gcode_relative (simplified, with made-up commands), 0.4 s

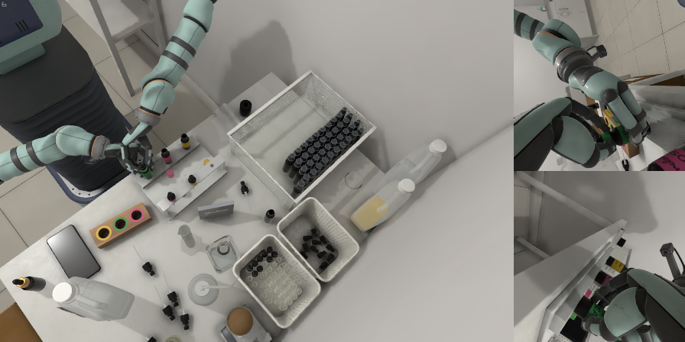R 497 78 45, 95 3 -31, -3 100 1, 17, tips 13 23 104, 19 52 106, 5 52 106. L 497 77 87, 74 -29 -61, 36 93 0, 11, tips 16 -28 103, 20 -52 105, 1 -52 106. Base. Camera 917 9 928, -23 32 -92, 66 74 9

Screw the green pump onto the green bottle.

T1 G91 G1 X0.0 Y0.0 Z0.0 A0.0 B0.0 C0.0 S1.9
T2 G91 G1 X0.3 Y-0.4 Z0.1 A0.0 B0.1 C-6.9 S0.5
T2 M100 (thumb) -1.3 0.0 0.8
T2 M100 (index) -0.6 1.0 -0.7
T2 M100 (middle) -0.7 1.3 -0.9
